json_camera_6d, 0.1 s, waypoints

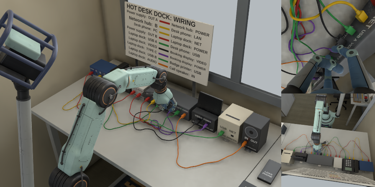R 130 80 1801, 23 65 72, 61 -68 42, 29, tips 0 29 102, 17 10 147, -17 9 147. Base. Camera 1179, -7 -81 -58
{"arm": {"position": [0.130, 0.080, 1.801], "rotation": [-0.761, -0.338, 0.554, 0.606, -0.677, 0.418], "gripper": 0.029, "thumb": [0.000, 0.029, 0.102], "index": [0.017, 0.010, 0.147], "middle": [-0.017, 0.009, 0.147]}, "base": [0.000, 0.000, 0.000]}

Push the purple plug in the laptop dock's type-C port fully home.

{"arm": {"position": [0.132, 0.082, 1.806], "rotation": [-0.760, -0.336, 0.556, 0.603, -0.682, 0.414], "gripper": 0.029, "thumb": [0.000, 0.029, 0.102], "index": [0.016, 0.010, 0.147], "middle": [-0.017, 0.009, 0.147]}, "base": [0.000, -0.001, 0.000]}
